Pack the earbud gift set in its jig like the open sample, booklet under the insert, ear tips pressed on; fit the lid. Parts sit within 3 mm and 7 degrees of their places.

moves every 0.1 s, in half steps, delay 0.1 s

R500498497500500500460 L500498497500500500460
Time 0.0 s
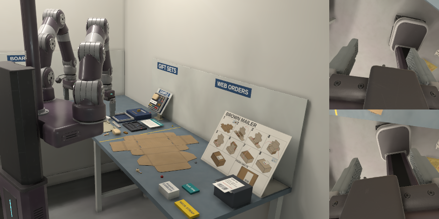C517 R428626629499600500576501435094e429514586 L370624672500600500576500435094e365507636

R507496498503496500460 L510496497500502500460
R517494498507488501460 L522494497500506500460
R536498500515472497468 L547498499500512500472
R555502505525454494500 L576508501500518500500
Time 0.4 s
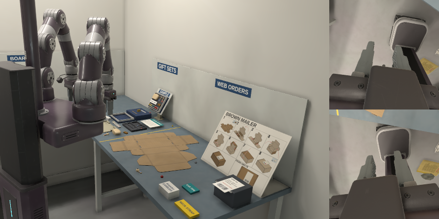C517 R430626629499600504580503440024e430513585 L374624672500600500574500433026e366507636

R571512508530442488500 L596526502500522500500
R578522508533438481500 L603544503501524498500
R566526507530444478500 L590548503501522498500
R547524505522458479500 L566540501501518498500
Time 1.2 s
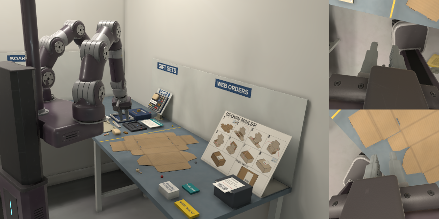C517 R453634632509591540599488505022e442516583 L405638673500600500553500415026e387519644

R567544505519446464500 L587568503501524498500
R567550502513440474500 L592574504501524498500
R564552500509436482500 L592574504501520498500
R560552499511436483500 L590574503501514498500
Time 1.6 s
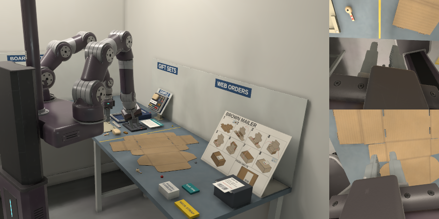C517 R467643634508584554585466541022e453526587 L423654674499600500538500408026e400532647

R557552499515438481500 L588572501501508498500
R557552499519440479500 L583564502
R558550500523442477500 L570552502
R560550502527444476500 L550534501
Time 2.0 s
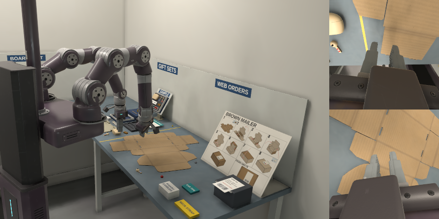C517 R479655634491577564552449568022e472541586 L442669675499600500533500406026e412551648

R557550502531448474500 L528516500
R557550502535450472500
R557546502538454469500 L500500500
R557540502537460466500
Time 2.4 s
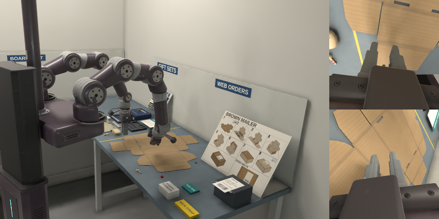C517 R492666635477563575512426566022e488561580 L447672675500600500533500406026e416558647

R550532501534468471500
R534520502523480480500
R519510502513490487500
R507502501
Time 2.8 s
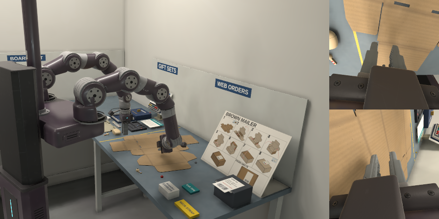C517 R501672636471551581485414549022e495578574 L448672675500600500533500406026e416558647

hold
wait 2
L498498499
hold
R497496500 L497496498
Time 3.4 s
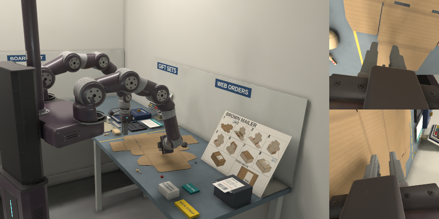C517 R502672636472550582484413547022e495580573 L447672675500600500533500406026e416558647

hold
hold
hold
B502501501
B508503503
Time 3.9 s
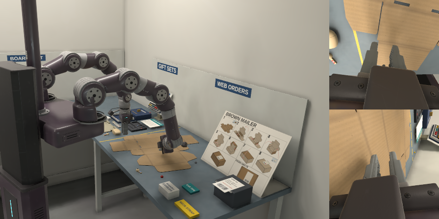C517 R501672636472550582484414547022e495580573 L447672675500600500533500406026e416558647

B517507507
R499500504500500500500 B526511511
B535514514
B543517517
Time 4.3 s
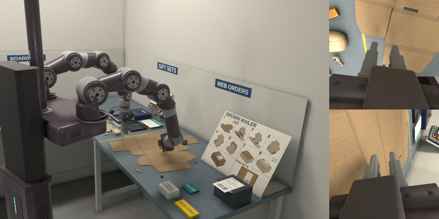C517 R502672644470550581483413547022e497580582 L447672682500600501535501406026e416558654

R499498502 B549520519
B553522521
B556524523
L496498499 B558524524
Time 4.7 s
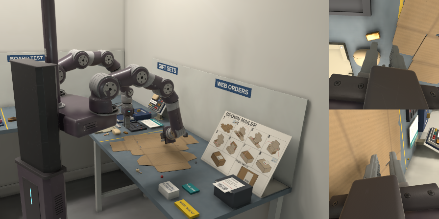C517 R504672673465550579480413546022e502580610 L447672707500600500540500409026e417558677

B558524524
B556523523
B553522521
B549520520
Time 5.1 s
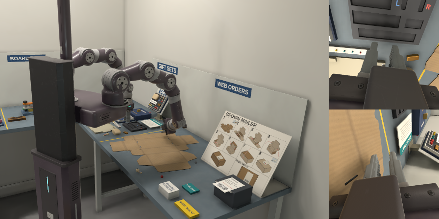C517 R503672707460550577477413545022e505580643 L443672737500600500547500412026e416558705

B542518518
B534514514
B527511510
B518507507
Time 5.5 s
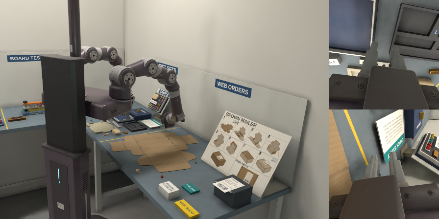C517 R500672732456550574475414543022e507579669 L439672760500600500551500414026e414557725

B508503504
hold
hold
hold
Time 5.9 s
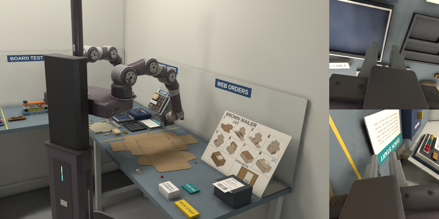C517 R500672738455550574474413543022e507579675 L438672765500600500553500415026e414557731

hold
hold
hold
hold
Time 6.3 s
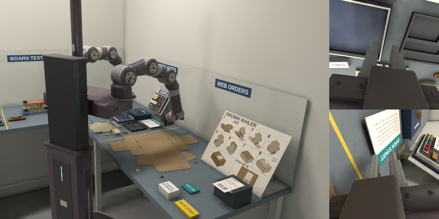C517 R500672738455550574474413543022e507580675 L438672765500600500553500415026e414558730

hold
hold
R497514510 L502522501500500500488
R495528522 L502546504
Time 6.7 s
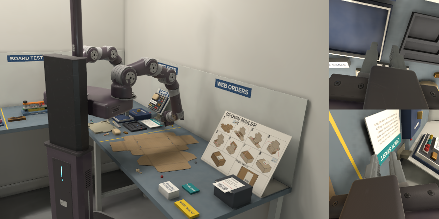C517 R500672738455550574474413543022e507580675 L438672764500600500553500415026e414558730

R495530519 L500546503
R494524511 L499534502
R491512511 L498518499
R490504513 L498508499501498498486
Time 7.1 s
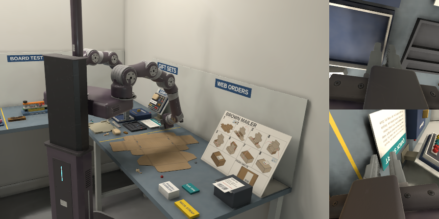C517 R499678742454550574474413543022e505587677 L439681765499600500553500415014e415567731

R491500508 L498502499
R495498503500500500478
R500498500
R501496496
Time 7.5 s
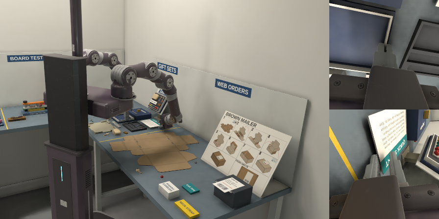C517 R498679744455550574474413543021e503588678 L439682765500600500553500415002e415568732

R502486494
R501474496
R496462502
R492452507
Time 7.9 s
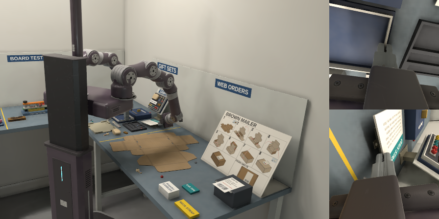C517 R498676743455550574474413543002e504586678 L439682765500600500553500415002e415568732

R490448513
R489454514
R491470511
hold
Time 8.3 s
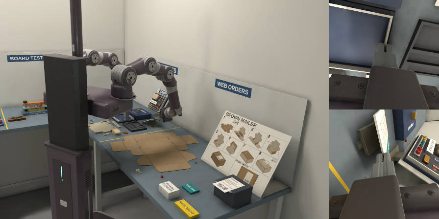C517 R497667745455550574474413543002e503576679 L439682765500600500553500415002e415568732

hold
hold
L498490499
L498478496
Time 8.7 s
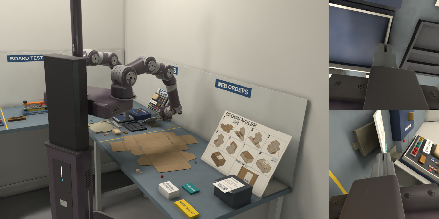C517 R496665746454550574474413543002e503575680 L439682765500600500553500415002e415568732

L495468491
L487466477
L470464451
L454462423499502502500
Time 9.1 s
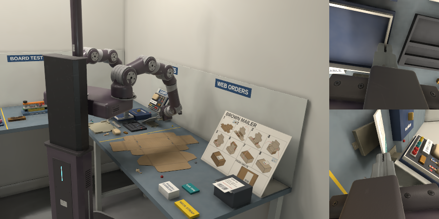C517 R496665746454550574474413543002e503575680 L438677763500600501553500415002e414561731

L442470400
L436480388
L436492385
L434502386
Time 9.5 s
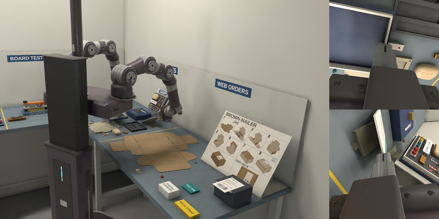C517 R496665746454550574474413543002e503575680 L427671744500600501553501415002e412546725

R498498499 L437512393
L444518404
L459518429
L477514459
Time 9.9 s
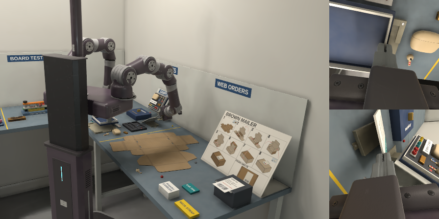C517 R496665746455550574474413543002e503575680 L414673721500600500553500415002e412545720

L489508481
L495502493
hold
hold
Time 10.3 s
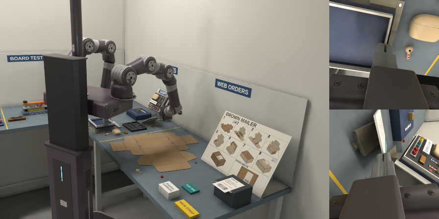C517 R496665746454550574474413543002e503575680 L410675716500600500553500415002e413547719

L501506498510500497500
L503514500517500495500
L501516498512500497500
L501514498
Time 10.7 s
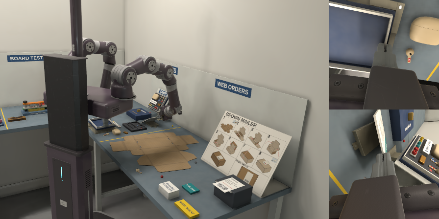C517 R496665746455550574474413543002e503575680 L411677716502600507553505415002e415549718

L500508497
L500504497498500499500
L498502496497500498500
L496500499495500496500
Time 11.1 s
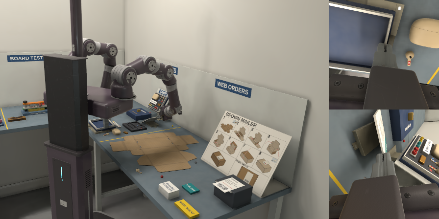C517 R496665746455550574474413543002e503575680 L411679715502600507553504415002e416552718

L496498499495500496500
L494498498
L494500498499500502500
L498500499499500504500
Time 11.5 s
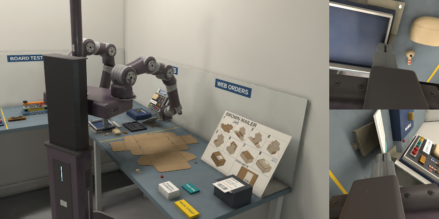C517 R496665746455550574474413543002e503575680 L411679715504600504553501415002e414552720

L501502498498500506500
L500504500496500505500
L500504500498500503500
L500504500
